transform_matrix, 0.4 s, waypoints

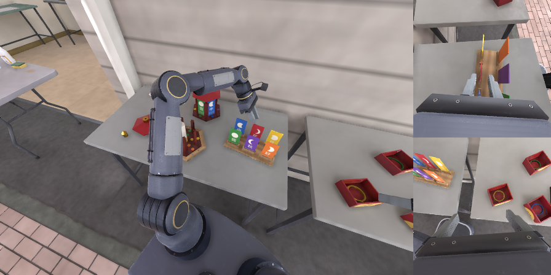R 408 -328 279, 46 21 -86, 41 -91 0, 110. L 599 133 169, 4 -55 -84, -100 -7 0, 27. Camera 36 42 674, 53 34 -78, 55 -84 0
right matrix: 0.789 0.411 0.458 0.408 0.355 -0.912 0.206 -0.328 0.502 0.000 -0.865 0.279; gripper: 0.110
left matrix: 0.058 -0.997 0.043 0.599 -0.834 -0.073 -0.547 0.133 0.548 -0.004 -0.836 0.169; gripper: 0.027

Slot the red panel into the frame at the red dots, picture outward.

right matrix: 0.789 0.411 0.458 0.408 0.356 -0.912 0.205 -0.328 0.501 0.001 -0.865 0.279
left matrix: 0.060 -0.997 0.041 0.603 -0.834 -0.073 -0.547 0.106 0.549 -0.002 -0.836 0.123; gripper: 0.016
